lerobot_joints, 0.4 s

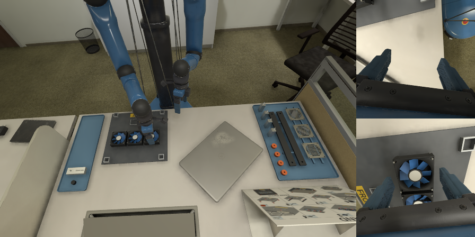R joints -22 20 88 0 -107 107, 515 -38 816, 0 0 -100, 100 9 0, 92. L joints -17 -9 131 0 -113 84, 372 125 863, 16 -5 -99, -91 38 -16, 94. Torso joints 647. Base. Camera 963 132 1598, -56 -3 -83, 4 100 -6
{"right_j1.pos": -22.1, "right_j2.pos": 19.6, "right_j3.pos": 87.5, "right_j4.pos": 0.1, "right_j5.pos": -107.3, "right_j6.pos": 107.1, "right_grip.pos": 98, "left_j1.pos": -17.0, "left_j2.pos": -8.9, "left_j3.pos": 130.8, "left_j4.pos": 0.2, "left_j5.pos": -112.5, "left_j6.pos": 84.3, "left_grip.pos": 100, "t1.pos": 647.2, "forward.pos": 0.0, "left.pos": 0.0, "turn_left.pos": 0.0}

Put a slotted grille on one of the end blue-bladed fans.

{"right_j1.pos": -23.6, "right_j2.pos": 23.2, "right_j3.pos": 85.7, "right_j4.pos": 0.0, "right_j5.pos": -109.0, "right_j6.pos": 77.4, "right_grip.pos": 98, "left_j1.pos": -17.0, "left_j2.pos": -8.9, "left_j3.pos": 130.8, "left_j4.pos": 0.2, "left_j5.pos": -112.5, "left_j6.pos": 84.4, "left_grip.pos": 100, "t1.pos": 647.2, "forward.pos": 0.0, "left.pos": 0.0, "turn_left.pos": 0.0}
